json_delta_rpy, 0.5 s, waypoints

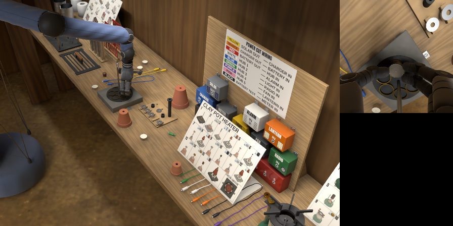R 676 -747 57, -5 5 -100, -68 -73 0, 27, tips 0 -27 159, 15 23 160, -15 23 160. Base. Camera -228 -2440 1439, 45 63 -63, 82 -57 1

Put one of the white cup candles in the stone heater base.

{"arm": {"position": {"x": -0.6, "y": 0.1, "z": -4.1}, "grip": 0.08, "thumb": {"thumb_x": 0.0, "thumb_y": 6.5, "thumb_z": -3.2}, "index": {"index_x": 0.0, "index_y": -6.8, "index_z": -2.8}, "middle": {"middle_x": 0.0, "middle_y": -4.3, "middle_z": -1.8}}, "base": {"forward": 0.0, "left": 0.1, "turn_left": 0.0}}
